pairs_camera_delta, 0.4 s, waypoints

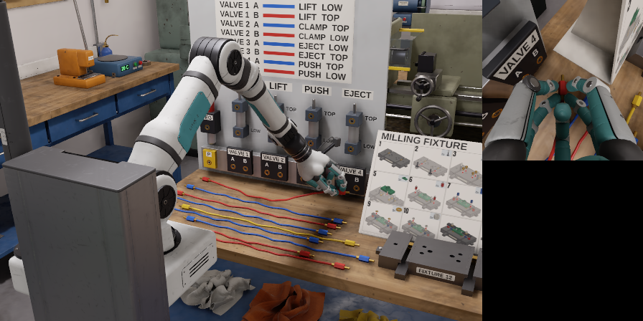R 282 87 1669, 65 68 33, -55 73 -41, 21, tips 0 -25 147, 23 -7 147, 6 8 145, 12 -17 93, -10 -4 145. Base. Camera 799, -3 -93 -38

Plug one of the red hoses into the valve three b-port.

position x=-40 y=-14 z=+14 rotation rx=+4.4 ry=-27.6 rz=-6.3 grip=-15 thumb thumb_x=+0 thumb_y=+0 thumb_z=+0 index index_x=+0 index_y=+0 index_z=-1 middle middle_x=-9 middle_y=-7 middle_z=-7 ring ring_x=+0 ring_y=+0 ring_z=+1 little little_x=+10 little_y=+6 little_z=-7 | base forward=+0 left=+0 turn_left=+0.0
